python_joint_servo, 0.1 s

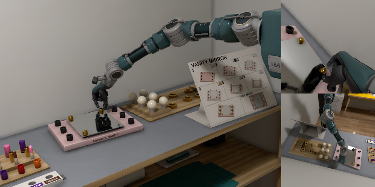R joints 51 83 -85 51 70 -38 66, 355 -793 64, -2 -1 -100, 22 -98 0, 19, tips 15 23 125, 15 71 125, 6 44 74, -10 41 65, -21 40 59. Torso joints 748. Base. Camera 1106 683 677, -52 -79 -32, -82 57 -7
arm.servo_j([0.886, 1.454, -1.489, 0.890, 1.217, -0.671, 1.156])
arm.gripper.move(0.019)
arm.move_thumb(0.015, 0.023, 0.125)
arm.move_index(0.015, 0.071, 0.125)
arm.move_middle(0.006, 0.044, 0.074)
arm.move_ring(-0.010, 0.041, 0.065)
arm.move_little(-0.021, 0.040, 0.059)
torso.move(0.748)
base.move(0.000, 0.000, 0.000)

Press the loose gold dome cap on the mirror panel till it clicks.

arm.servo_j([0.922, 1.505, -1.457, 0.954, 1.194, -0.730, 1.140])
arm.move_index(0.015, 0.071, 0.126)
arm.move_ring(-0.010, 0.040, 0.065)
arm.move_little(-0.021, 0.039, 0.059)
